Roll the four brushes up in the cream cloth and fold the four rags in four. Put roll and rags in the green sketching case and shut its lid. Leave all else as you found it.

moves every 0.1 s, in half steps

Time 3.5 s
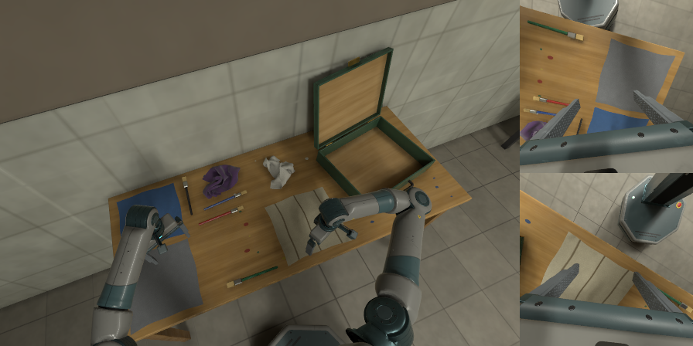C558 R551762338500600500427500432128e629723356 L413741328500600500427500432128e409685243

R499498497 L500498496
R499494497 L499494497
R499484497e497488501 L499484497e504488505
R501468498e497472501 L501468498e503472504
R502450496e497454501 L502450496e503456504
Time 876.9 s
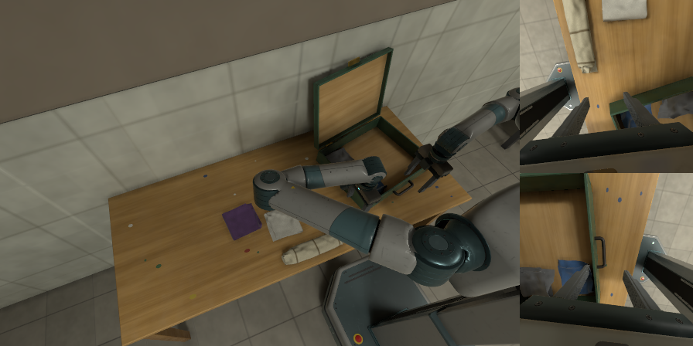C558 R652752394493600498535500406080e734682433 L587751369506600502465500594081e503678349

B491553500
B490559499
B490563499
B489566499
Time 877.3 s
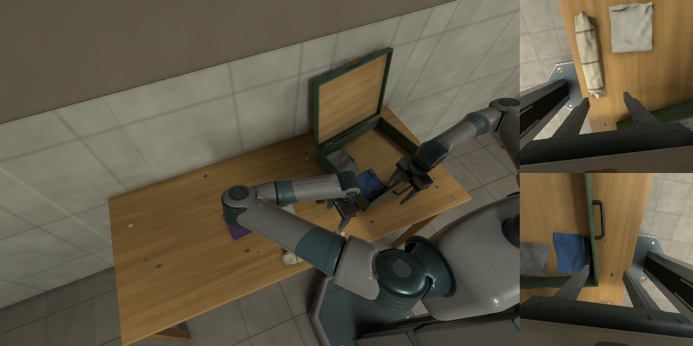C558 R629751380493600498535500406080e713682420 L564751356506600502465500594081e481678336

B489567499
L499498497 B489566499
B490564500
B490561500
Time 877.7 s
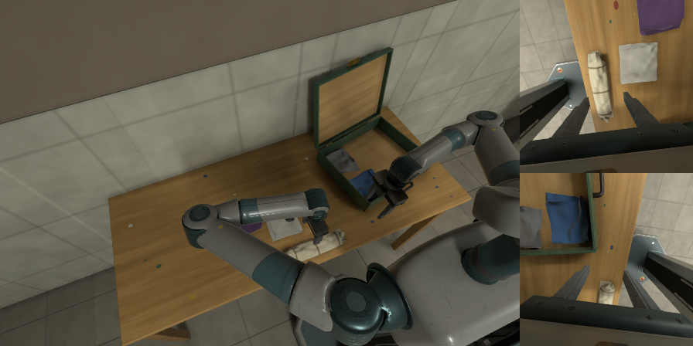C558 R604751366494600498535500406080e687682406 L539751342507600502466500594081e456678322

B491556499
B492549499
B493541500
B494533500
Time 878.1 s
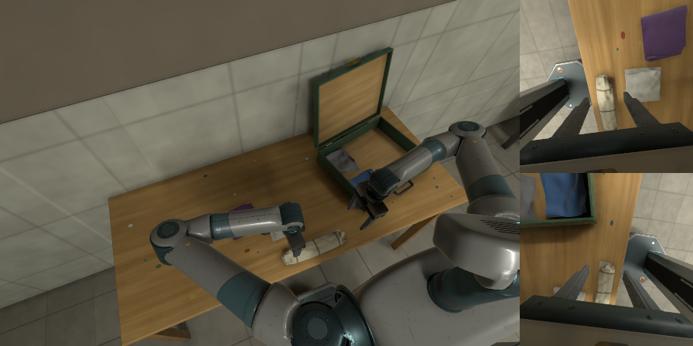C558 R586751355494600498535500406080e668682395 L521751332507600502466500594081e436677312

B496523500
B498513500
hold
hold
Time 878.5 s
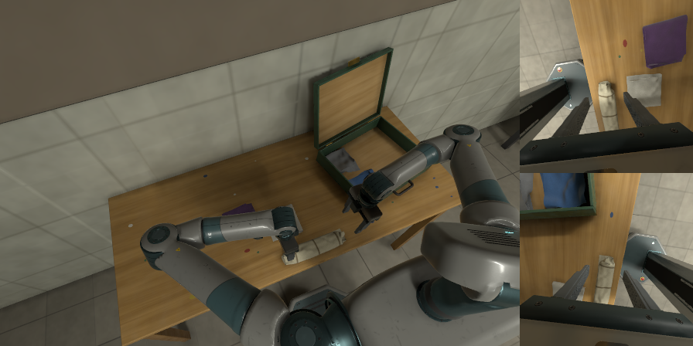C558 R582751353494600498534500406080e663682391 L517751329507600502466500594081e431678308

hold
hold
hold
R497514496501500498500 L498516495
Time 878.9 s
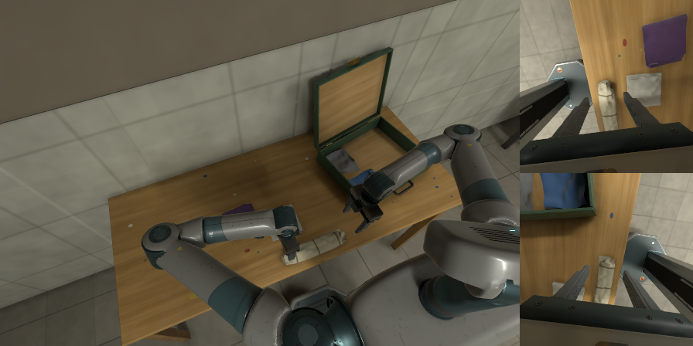C558 R582752353494600498534500406080e663682392 L517751329506600502466500594081e431677308

R497534496502500496500 L500534496499500502500
R498558495 L501556494497500505500
R498572495503500495500 L499572493498500508500
R498580492504500493500 L499582490498498508500
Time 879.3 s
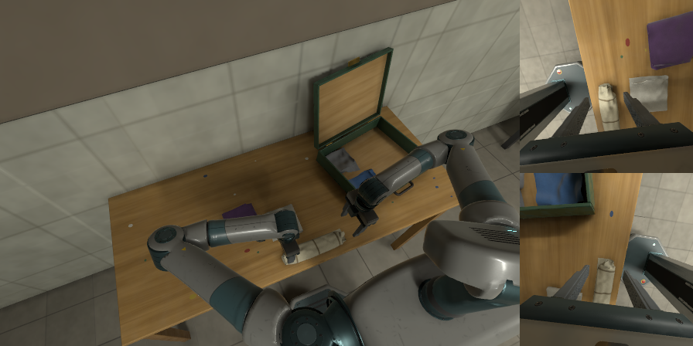C558 R582761353496600499534500406080e661687391 L517761329504600501466500594081e432683309

R497582494504500493500 L499584490499498506500
R497580494503500495500 L499580490499498506500
R498576495502498496500 L499576493
R500568496 L501568494
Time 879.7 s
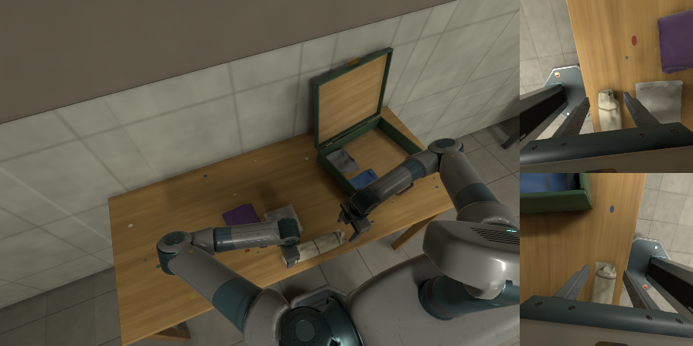C558 R581774352500600500535500406080e657696389 L517774328501600500465500594081e435692308

R502562496501500498500 L500562496
R501556498 L501556498
R499550497 L501550498
R499542497 L500542500e508518498
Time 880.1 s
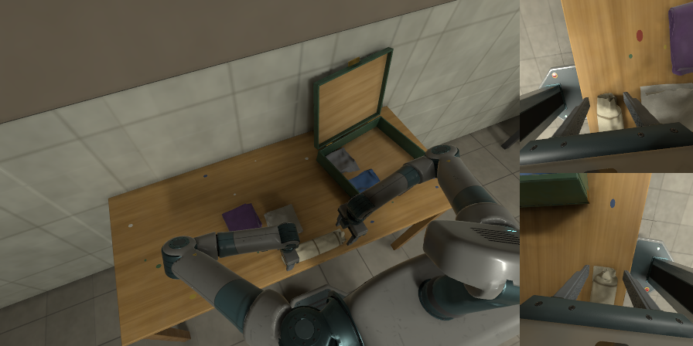C558 R581784352500600500535500406080e657702386 L517784328500600500465500594081e436698306

R501532498 L502532496
R501524498 L501522498
R501516498 L501516498
hold
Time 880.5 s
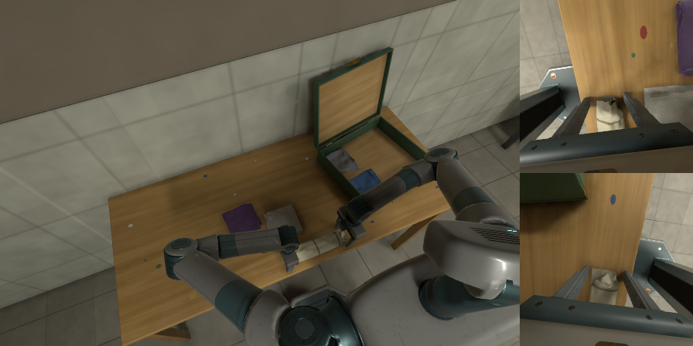C558 R581788352500600500535500406080e657704385 L517788327500600500465500594081e437700306

R500504500
hold
hold
R501498498
hold
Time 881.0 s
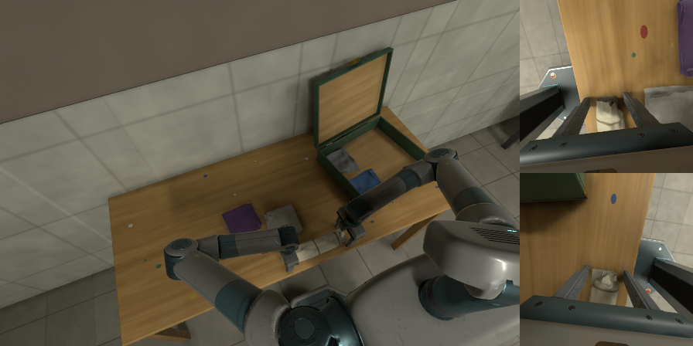C558 R581789352500600500535500406080e657705385 L517788328500600500465500594081e437700306

R501498498500500500497 L501498498500500500497
R501498498500500500497 L501498498500500500497
R501498498500500500497 L501498498500500500496
hold
